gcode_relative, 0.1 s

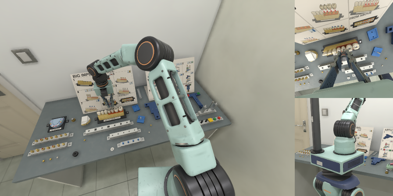R 494 368 136, -1 0 -100, 23 -97 0, 16. Base. Camera -1 133 741, 67 -2 -74, -3 -100 0

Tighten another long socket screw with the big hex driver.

G91 G1 X0.1 Y0.3 Z-1.2 A0.0 B0.0 C0.0 S0.4
